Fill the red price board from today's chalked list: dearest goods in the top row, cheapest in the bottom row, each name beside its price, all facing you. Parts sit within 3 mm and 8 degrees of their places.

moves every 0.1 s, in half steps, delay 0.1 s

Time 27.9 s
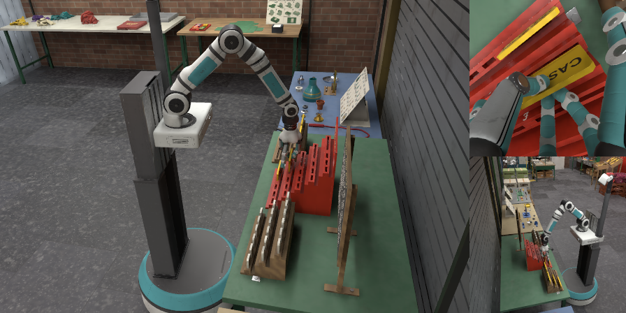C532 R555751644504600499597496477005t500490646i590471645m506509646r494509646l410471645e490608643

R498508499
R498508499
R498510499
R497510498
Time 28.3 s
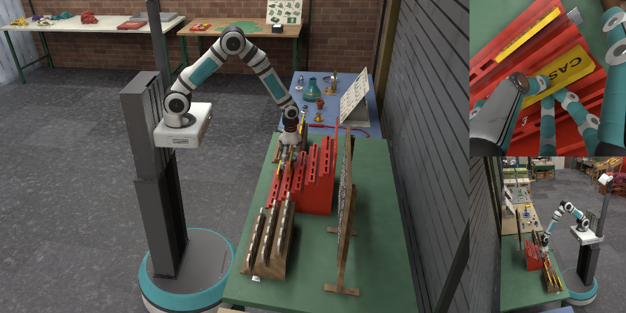C532 R555753644504600499597496477005t500490646i590471645m506509646r493509646l410471645e491609643

R497510498
R497512500
R499512502
R499512504m495490494r508489493
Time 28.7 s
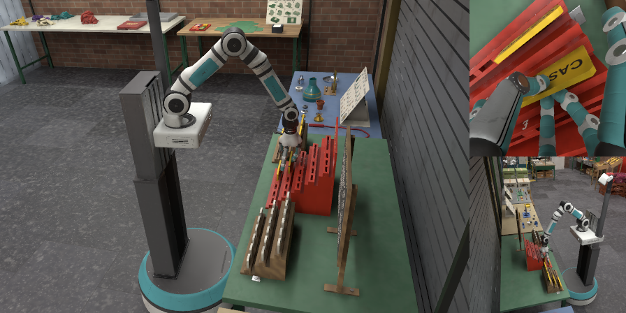C532 R555755643504600499597496477005t500490646i590471645m505509646r493509646l410471645e492610643

R499510504
hold
hold
hold
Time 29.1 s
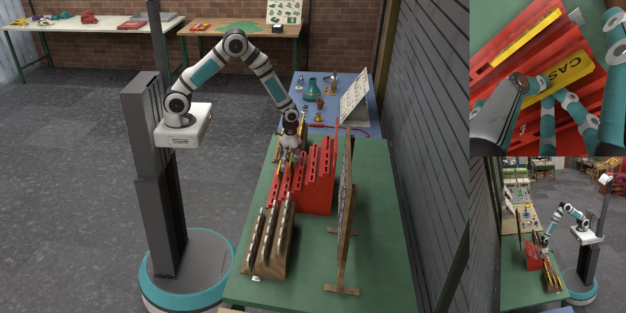C532 R555757644504600499597496477005t500490646i590471645m506509646r494509646l410471645e493611643

Rt500510494m496492495r505492494
Rt500503499m499498499r501498499
Rt500499500m500501500r500501500
Rr500501500
Rm501501500r499501500
